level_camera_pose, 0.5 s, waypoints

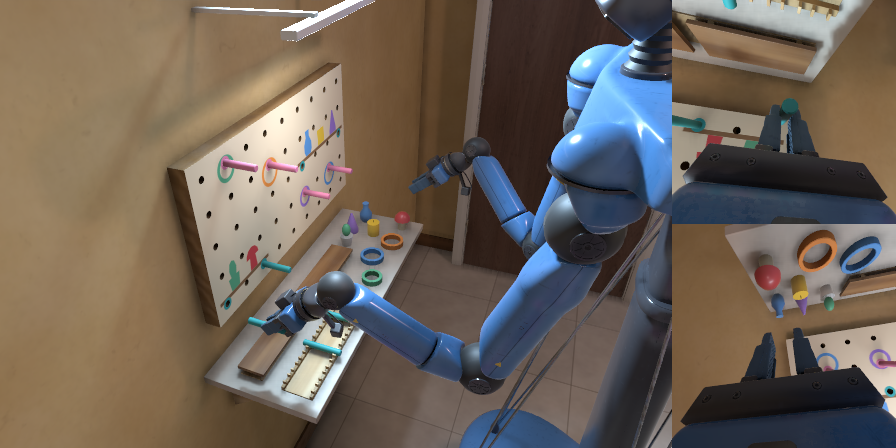R 212 771 1385, -69 65 31, -41 0 -91, 27. L -180 797 827, -68 67 30, -41 0 -91, 14. Base. Camera 949, -2 54 84, 100 5 0
R553693596431565531459500409027 L455699457432567530459500409014 B500500500

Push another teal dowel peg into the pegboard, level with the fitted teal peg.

L444693464432567530459500409000
